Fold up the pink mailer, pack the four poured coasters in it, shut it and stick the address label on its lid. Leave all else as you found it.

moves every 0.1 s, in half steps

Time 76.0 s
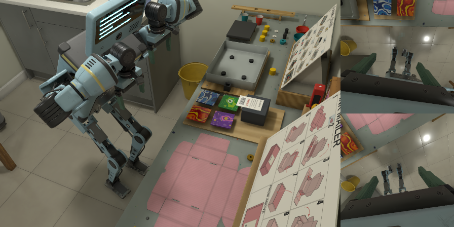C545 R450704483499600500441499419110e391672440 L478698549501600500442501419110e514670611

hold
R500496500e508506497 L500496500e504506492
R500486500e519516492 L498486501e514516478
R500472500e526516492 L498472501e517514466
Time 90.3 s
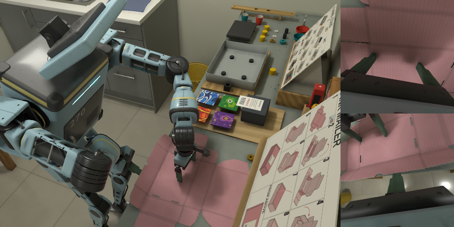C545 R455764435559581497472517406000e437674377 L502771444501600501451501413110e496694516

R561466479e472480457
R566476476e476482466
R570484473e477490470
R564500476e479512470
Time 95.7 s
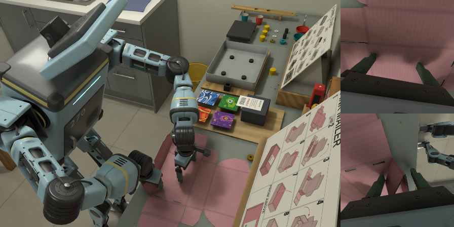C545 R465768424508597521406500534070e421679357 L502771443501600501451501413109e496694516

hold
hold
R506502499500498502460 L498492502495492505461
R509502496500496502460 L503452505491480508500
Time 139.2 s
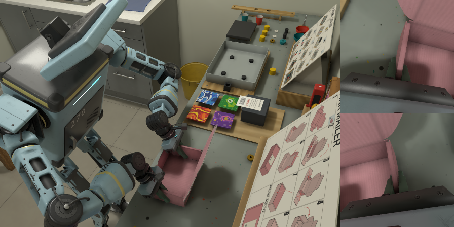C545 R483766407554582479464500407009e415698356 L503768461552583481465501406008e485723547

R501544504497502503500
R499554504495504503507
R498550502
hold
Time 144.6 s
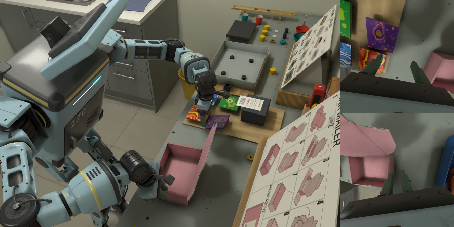C545 R482732392531594514492517402020e400675344 L523747493501600500467500406070e492700563

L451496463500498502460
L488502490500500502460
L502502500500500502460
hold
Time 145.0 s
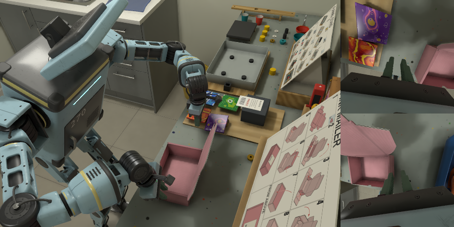C545 R483732392531594514492517402020e400675344 L517747489500600500468500405012e493701561

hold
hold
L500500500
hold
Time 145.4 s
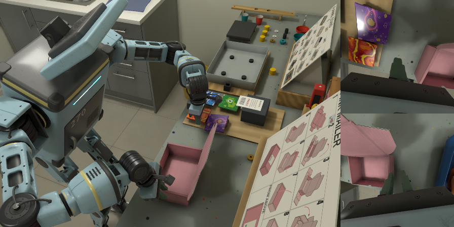C545 R482732392531594514492517402020e400675344 L517747488500600500468500405000e493701560

hold
L527506521507502492540
L553514540511504485540
L563520548512504481540
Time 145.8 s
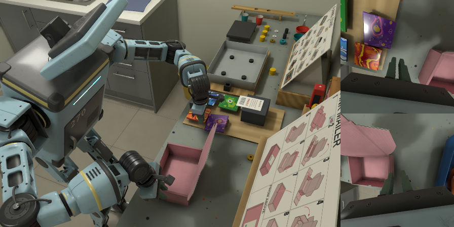C545 R482732392531594514492517402020e400675344 L522748493506600504467506406016e493700562

L563524546512504481540
L558530543511504483540
L551534538511504485540
L534526525508502490540
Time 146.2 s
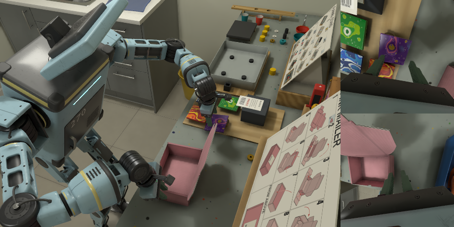C545 R482732392531594514492517402020e400675344 L535754502518598513465518408073e492700564

L517510511503500495536
L505502503
hold
hold
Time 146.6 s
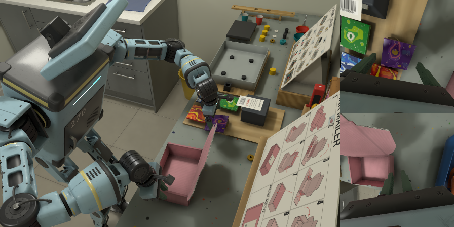C545 R482732392531594514492517402020e400675344 L537756503520597514466520408109e492700564

L508522507497502497500
L515542511494502493500
L512542510495502495500
L507526505
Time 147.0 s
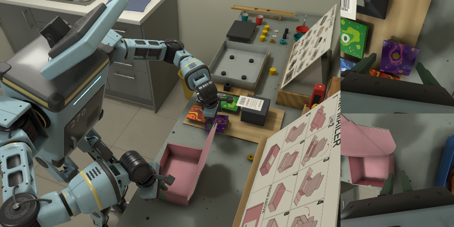C545 R482732392531594514492517402020e400675344 L539762505523597511465519408109e490703566

L505522503
L504520501
L502514500
L502504500
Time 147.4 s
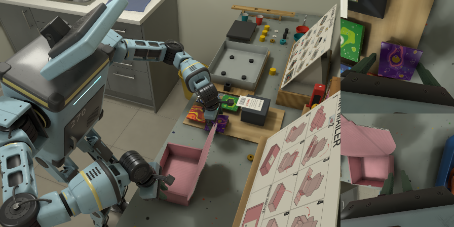C545 R482732392531594514492517402020e400675344 L540766506523597511465519408109e490704566

hold
hold
L500500500500500500460
L500500500500500500460
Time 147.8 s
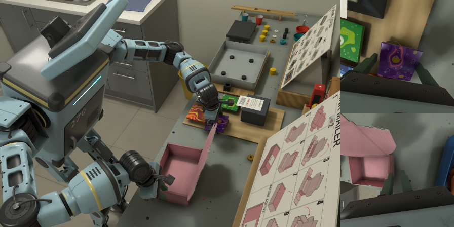C545 R482732392531594514492517402020e400675344 L540766506523597511465519408096e490704566

L500500500500500500460
L500500500500500500490
L500494500500500500490
L505468497500500500490
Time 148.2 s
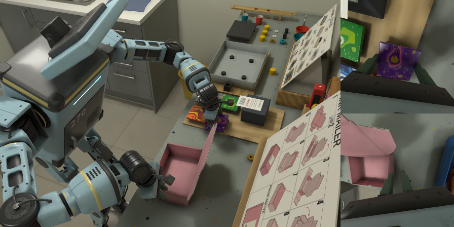C545 R483732392531594514492517402020e400675344 L540765506523597511465519408094e490704566

L504438491498498502500
L473418479494494511500
L435418465489492523500
L409444448487492525500
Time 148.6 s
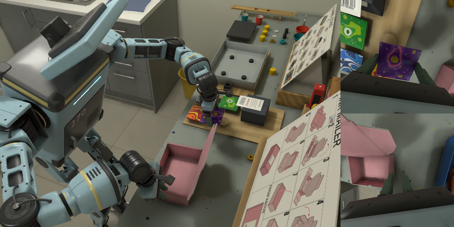C545 R482732392531594514492517402020e400675344 L532749500513599506468510406093e491699566

L396472432490494521500
L396490422494494518500
L404494416493494516500
L422496402
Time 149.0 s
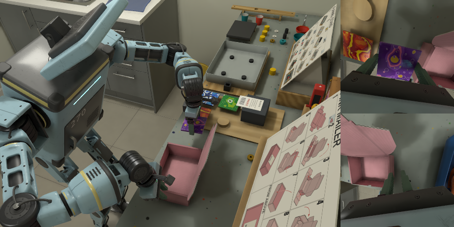C545 R482732392531594514492517402020e400675344 L511746482501600500471501404093e493702558

L442498390
L451500384
L453500383e512492391
L455504385e506486392
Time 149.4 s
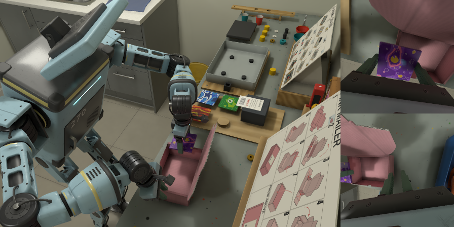C545 R483732392531594514492517402020e400675344 L500746457501600500471501404093e496703536

L458510390
L466540407
L477570431
L490596461
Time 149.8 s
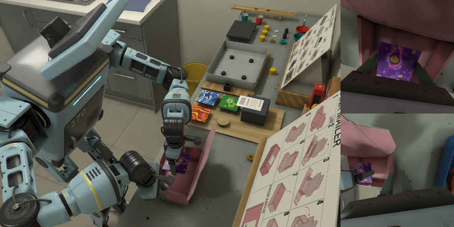C545 R482732392531594514492517402020e400675344 L493757439501600500471501404093e493705516

L497602484
L500576498
L500540502
L502514502
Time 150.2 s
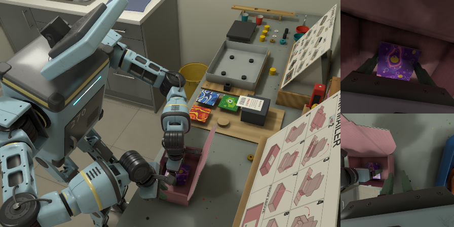C545 R483732392531594514492517402020e400675344 L493771438501600500471500404093e490712515

hold
hold
hold
L500502500500500500516
hold
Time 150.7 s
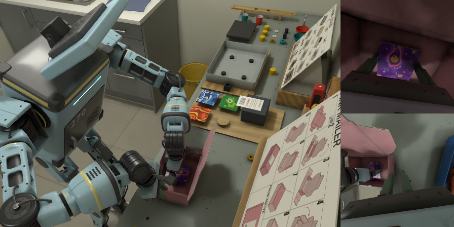C545 R482732392531594514492517402020e400675344 L493771438501600500471500404102e490712515

hold
hold
L500480502
L500442502
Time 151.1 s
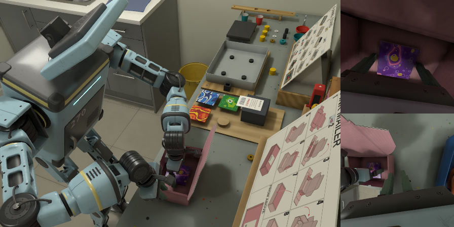C545 R482732392531594514492517402020e400675344 L493770438501600500471500404109e490711515

L500412502
L498406502
L505416525
L519430561500502502500e520476555
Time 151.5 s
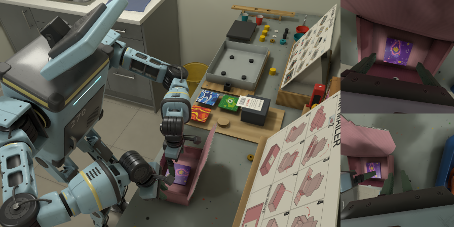C545 R482732392531594514492517402020e400675344 L493751440501600500471500404109e494703517

L530456592
L533482607500504500500
L534500611
L536504611500504500500
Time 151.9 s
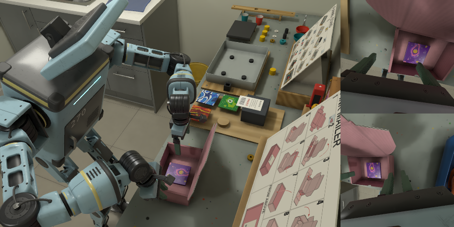C545 R483732392531594514492517402020e400675344 L500745462501600499469500405109e497701538

L536504611
L534504611502504502500
L536508611502504502500
L535516609500506500500
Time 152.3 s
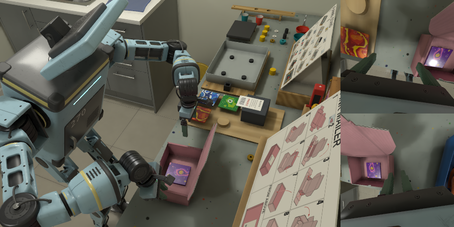C545 R482732392531594514492517402020e400675344 L508746486500600500466500406109e493699561

L533522609500506500500
L533524609500506500500
L533530607500506500500
L532536604500506498500
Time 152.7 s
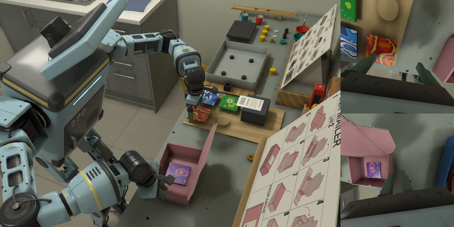C545 R482732392531594514492517402020e400675344 L515751510500600500461500408109e484696581

L525534579500506498500
L512520536
L502508508
hold
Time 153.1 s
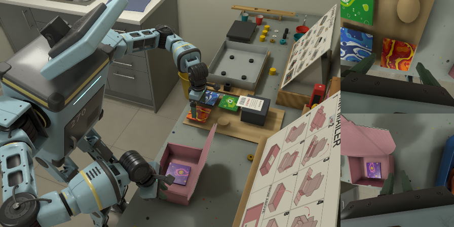C545 R482732392531594514492517402020e400675344 L518756521501600499458500409109e480694587

hold
hold
L502514500
L502528500502500502500
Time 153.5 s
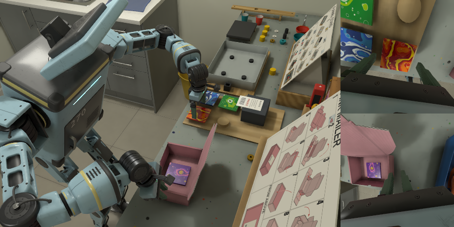C545 R482732392531594514492517402020e400675344 L519758521501600500459500409109e480695587

L500530500
L500526500500500500500
L500524500
L500522500
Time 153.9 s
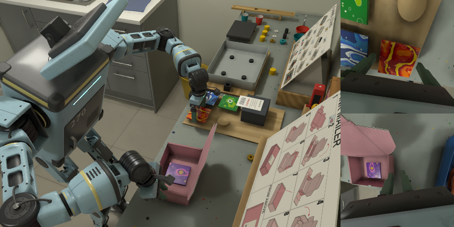C545 R482732392531594514492517402020e400675344 L519764521500600500459500409109e480697586

L500512500
L500504500
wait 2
L500500500500500500460
L500500500500500500460
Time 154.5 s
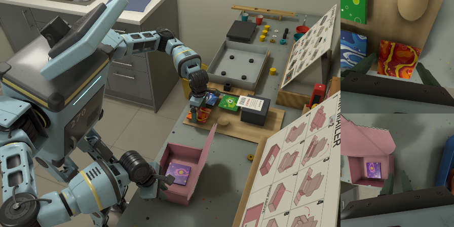C545 R482732392531594514492517402020e400675344 L519765521500600500459500409107e480698586

L500500500500500500460
L500500500500500500460
L500500500500500500490
L500500500500500500490
L498478492500500500490
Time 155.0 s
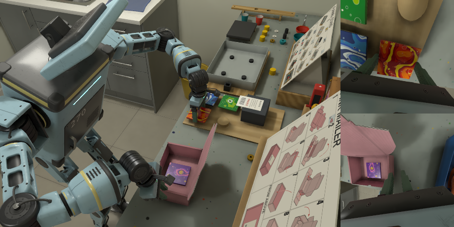C545 R482732392531594514492517402020e400675344 L519765521500600500459500409094e480698586

L494440481
L487422456500498500500
L478428427500496500500
L471448404500494502500
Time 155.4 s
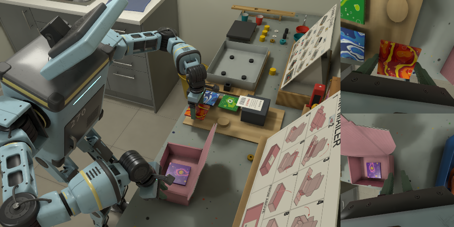C545 R482732392531594514492517402020e400675344 L516751512501600500460500408093e484696581

L467470394500494502500
L466486389500492500500
L466490389500492500500e537512406
L466492387500494500500
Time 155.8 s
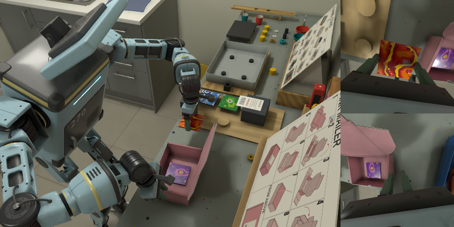C545 R482732392531594514492517402020e400675344 L509746488500600500466500406093e493699562

L464496389500496500500
L464500389500496500500
L464500389500496500500
L466500389498496500500
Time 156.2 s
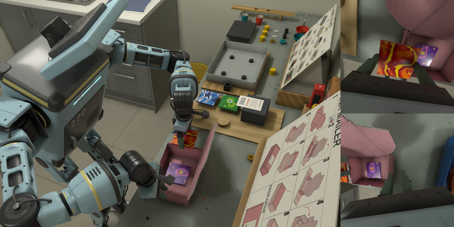C545 R483732392531594514492517402020e400675344 L501746464500600501469501405093e497702539

L466504389498496500500
L469520400
L475548419500498498500
L484576446
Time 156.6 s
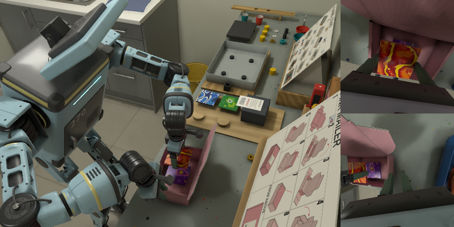C545 R482732392531594514492517402020e400675344 L494751442500600501471501404093e494704518

L492594471
L498584490498500500500
L500554500
L500526502
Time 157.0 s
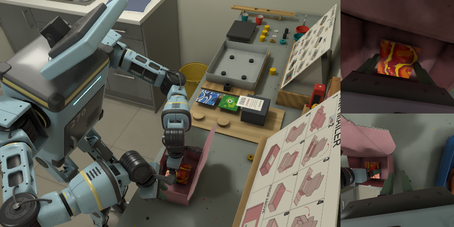C545 R483732392531594514492517402020e400675344 L493768438500600500471500404094e490711515

hold
hold
hold
L502500502500500500516
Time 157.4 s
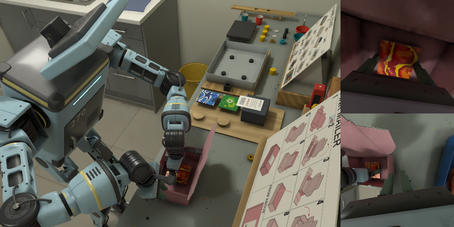C545 R482732392531594514492517402020e400675344 L493769438500600500471500404093e490711515

hold
hold
hold
L500482500
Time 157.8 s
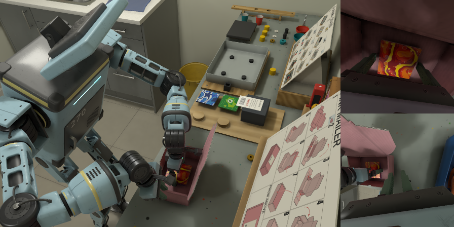C545 R482732392531594514492517402020e400675344 L493769439500600500471500404109e490711515

L498448500
L500422502
L498418502e512470499
L507424525
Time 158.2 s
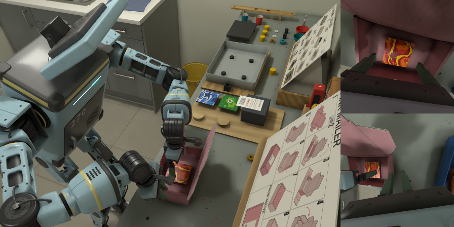C545 R482732392531594514492517402020e400675344 L493752439500600500471500404109e493705515

L520436565500502500500
L535456597500504500500
L544482609500504502500
L548500610500504502500
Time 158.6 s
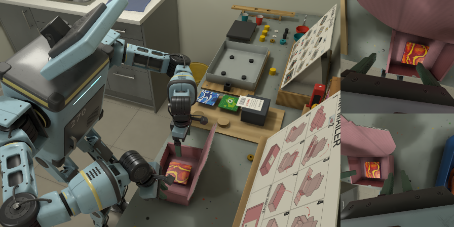C545 R483732392531594514492517402020e400675344 L501745460500600500469500405109e497701532

L548504610500506500500
L549504614500506500500
L546504613502504500500
L544506613502504500500
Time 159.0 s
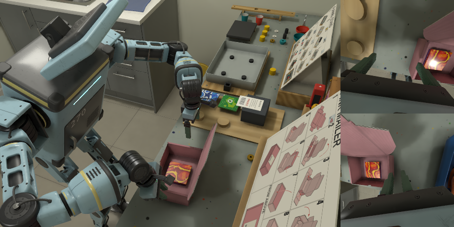C545 R482732392531594514492517402020e400675344 L512746484501600500465500406109e495699556

L541510614500506500500
L537514615500506500500
L535514615500504500500
L535514615500504500500
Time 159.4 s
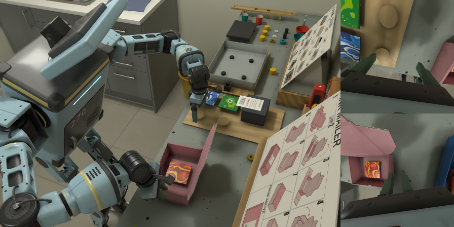C545 R482732392531594514492517402020e400675344 L520748509500600500461500408109e487695576

L537514615500504500500
L537514617500504500500
L535514615502506498500
L535520615502506498500
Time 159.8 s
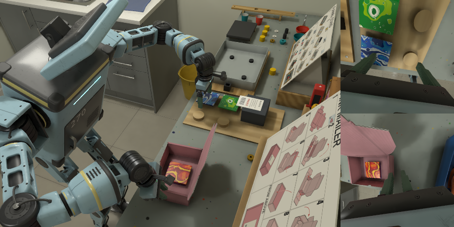C545 R482732392531594514492517402020e400675344 L527751535501600500457500410109e478691591

L536526611500504500500
L527526586500502500500
L513516540
L504508507
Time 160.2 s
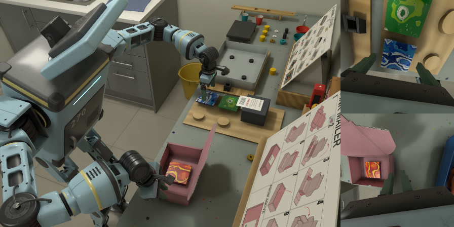C545 R482732392531594514492517402020e400675344 L532756549500600500456500410109e472689597

hold
hold
hold
L498514498500502500500
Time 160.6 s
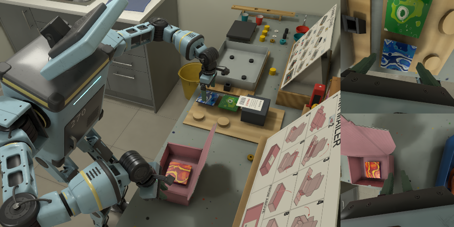C545 R482732392531594514492517402020e400675344 L532756549500600500456500410109e472689596

L496528499500504500500
L496532499
L500526500
L502522500
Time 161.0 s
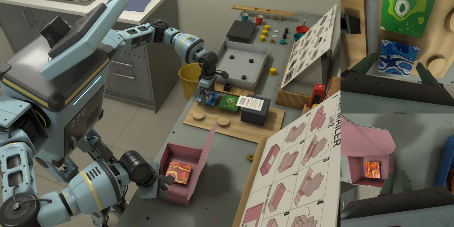C545 R482732392531594514492517402020e400675344 L531762549500600500454500411109e473691596

L500520500
L500514500
hold
hold
hold
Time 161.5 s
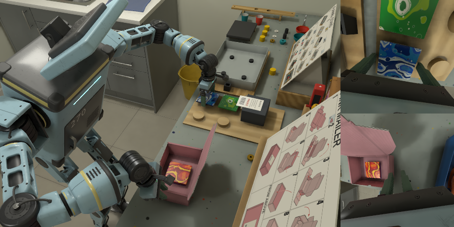C545 R482732392531594514492517402020e400675344 L531765549500600500454500411109e473692595

L500500500500500500460
L500500500500500500460
L500500500500500500460
L500500500500500500490
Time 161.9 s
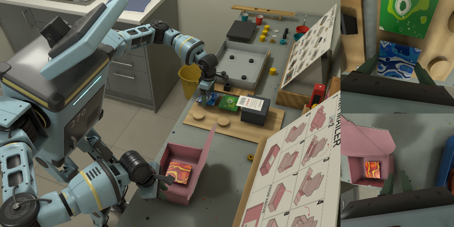C545 R482732392531594514492517402020e400675344 L531765549500600500454500411094e473692595

L496478493500500500490
L492440479500500500490
L486418454500498500500
L476428425500496502500
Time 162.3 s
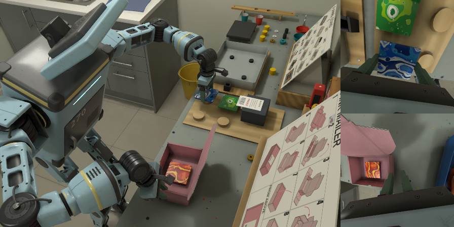C545 R482732392531594514492517402020e400675344 L529752542501600500456500410094e473689596

L469452402500494502500e534504466
L465476391e539514455
L464492387500496500500e543522444
L463496385500494500500e546524435
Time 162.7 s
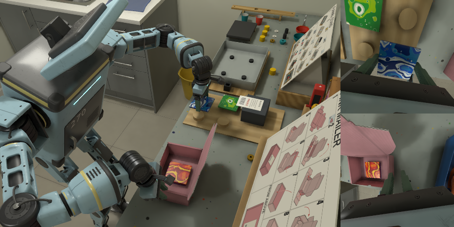C545 R483732392531594514492517402020e400675344 L521748518500600500459501409094e481692586

L464494387500494502500
L464494387500496502500
L463494385498496500500
L463494385498494500500
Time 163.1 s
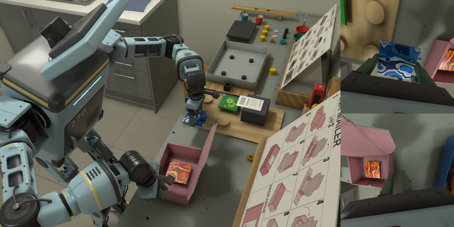C545 R483732392531594514492517402020e400675344 L514746494500600500463500407094e491697569

L462496387500494500500
L458498390500496500500
L456500391500496500500
L456500389500494500500
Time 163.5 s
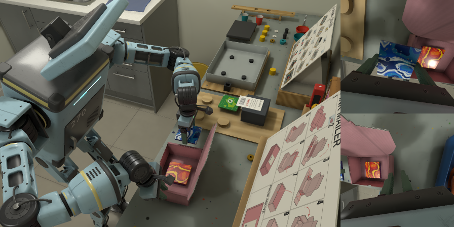C545 R483732392531594514492517402020e400675344 L505746469500600500467500406094e496701547

L454500391500494500500
L454498389498494500500
L460512396
L466536405500498500500
